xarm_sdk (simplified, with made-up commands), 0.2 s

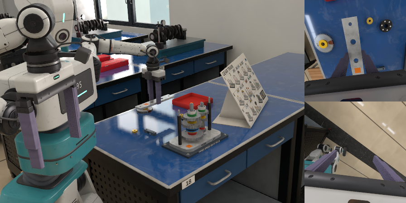R 333 -384 398, 0 0 -100, 0 -100 0, 128. L 157 670 106, 0 0 -100, 88 -47 0, 44. Base. Camera 769 -944 731, -34 88 -34, 94 34 -6
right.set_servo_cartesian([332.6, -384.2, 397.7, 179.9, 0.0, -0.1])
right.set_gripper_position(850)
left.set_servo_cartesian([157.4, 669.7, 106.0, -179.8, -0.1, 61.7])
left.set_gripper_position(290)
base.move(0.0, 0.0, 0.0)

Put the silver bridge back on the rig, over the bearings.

right.set_servo_cartesian([332.6, -384.5, 397.5, 180.0, 0.0, -0.1])
left.set_servo_cartesian([194.8, 638.6, 128.1, -180.0, 0.1, 61.6])
left.set_gripper_position(217)
base.move(-0.1, 0.0, 0.0)
